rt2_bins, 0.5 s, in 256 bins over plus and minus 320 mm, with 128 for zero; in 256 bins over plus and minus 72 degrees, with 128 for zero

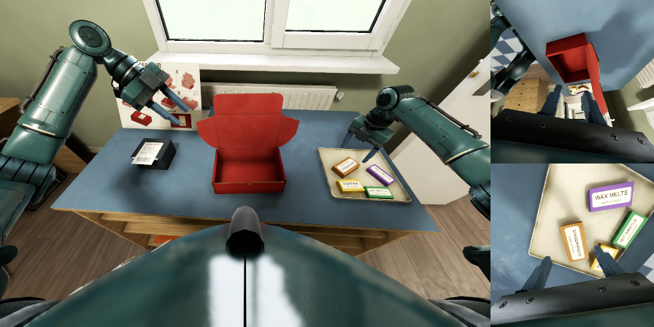R 529 -405 99, 0 0 -100, -85 -53 0, 80. L 504 182 273, -5 -64 -77, 90 -36 24, 40. Base. Head 0 50. Camera 106 0 533, 64 0 -77, 0 -100 0

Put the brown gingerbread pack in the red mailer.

0 128 128 128 128 128 128 70 148 129 150 101 162 158 163 128 128 128 128 128
